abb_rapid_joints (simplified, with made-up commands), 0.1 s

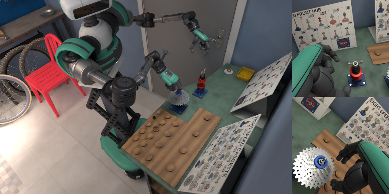R joints 88 28 -104 118 44 -92 113, 416 -31 192, 3 0 -100, 95 -32 3, 44, tips 14 17 124, 24 76 125, 6 77 125, -10 41 65, -22 40 58. L joints 38 52 -27 101 73 -67 23, 526 214 271, -8 -42 -90, -98 20 -1, 40, tips 15 -9 117, 15 -85 118, 6 -43 75, -9 -40 66, -21 -39 60. Torso joints 402. Base. Camera 567 -792 995, -26 62 -74, 95 28 -10
T_ROB_R: MoveAbsJ [87.8,27.8,-103.8,117.9,44.3,-92.3,113.2], v10, fine, tool0;
T_ROB_R: g_MoveTo 44.5;
T_ROB_R: Set_thumb [14.4,17.1,123.8];
T_ROB_R: Set_index [23.6,76.3,125.1];
T_ROB_R: Set_middle [6.2,76.8,125.0];
T_ROB_R: Set_ring [-10.0,40.9,64.9];
T_ROB_R: Set_little [-22.0,39.7,57.9];
T_ROB_L: MoveAbsJ [37.5,52.2,-26.6,100.6,73.4,-67.0,23.1], v10, fine, tool0;
T_ROB_L: g_MoveTo 40.5;
T_ROB_L: Set_thumb [15.3,-8.5,117.0];
T_ROB_L: Set_index [14.7,-84.6,118.5];
T_ROB_L: Set_middle [6.4,-43.4,74.7];
T_ROB_L: Set_ring [-9.5,-40.4,65.5];
T_ROB_L: Set_little [-20.9,-38.9,59.7];
Set_torso [401.9];
Set_base [0.0,0.0,0.0];

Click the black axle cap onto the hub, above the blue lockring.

T_ROB_R: MoveAbsJ [87.9,34.4,-107.2,127.6,42.0,-94.2,117.9], v400, fine, tool0;
T_ROB_R: g_MoveTo 44.2;
T_ROB_R: Set_thumb [13.9,16.6,123.9];
T_ROB_R: Set_index [24.2,76.5,125.4];
T_ROB_R: Set_middle [6.3,77.6,124.9];
T_ROB_R: Set_ring [-10.0,39.9,65.8];
T_ROB_R: Set_little [-21.9,39.8,58.8];
T_ROB_L: MoveAbsJ [37.6,52.2,-26.6,100.6,73.4,-67.1,23.1], v10, fine, tool0;
T_ROB_L: g_MoveTo 40.2;
T_ROB_L: Set_thumb [15.8,-9.0,117.0];
T_ROB_L: Set_index [15.1,-84.1,118.0];
T_ROB_L: Set_middle [6.4,-43.4,74.6];
T_ROB_L: Set_ring [-9.5,-40.4,64.6];
T_ROB_L: Set_little [-20.7,-38.8,59.7];
Set_torso [401.1];
